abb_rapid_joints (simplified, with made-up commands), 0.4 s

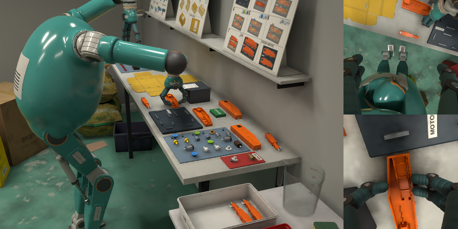R joints 80 63 -70 112 76 -81 -92, 444 -196 5, 1 -1 -100, -94 35 -1, 36, tips 0 -28 130, 12 24 130, -12 26 131. L joints 131 33 -63 107 -63 97 18, 298 -60 311, 0 0 -100, 0 -100 0, 126, tips 0 75 145, 12 -74 147, -12 -74 147. Torso joints 431. Base. Camera -385 -1627 661, 45 80 -39, 87 -50 -2
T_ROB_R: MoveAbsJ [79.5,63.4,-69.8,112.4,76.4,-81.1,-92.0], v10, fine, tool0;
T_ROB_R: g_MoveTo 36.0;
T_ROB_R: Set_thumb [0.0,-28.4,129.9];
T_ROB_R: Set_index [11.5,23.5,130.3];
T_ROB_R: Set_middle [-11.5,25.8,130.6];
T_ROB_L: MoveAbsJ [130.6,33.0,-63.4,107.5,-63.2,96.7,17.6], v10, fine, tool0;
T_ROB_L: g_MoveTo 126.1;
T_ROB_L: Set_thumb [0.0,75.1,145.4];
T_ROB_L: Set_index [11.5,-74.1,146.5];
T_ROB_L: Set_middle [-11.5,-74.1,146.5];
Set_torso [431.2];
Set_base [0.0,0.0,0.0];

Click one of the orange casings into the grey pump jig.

T_ROB_R: MoveAbsJ [80.6,65.2,-69.0,114.3,77.9,-82.8,-91.7], v50, fine, tool0;
T_ROB_R: g_MoveTo 20.6;
T_ROB_R: Set_thumb [0.0,-21.4,127.0];
T_ROB_R: Set_index [11.5,19.5,129.3];
T_ROB_R: Set_middle [-11.5,19.8,128.6];
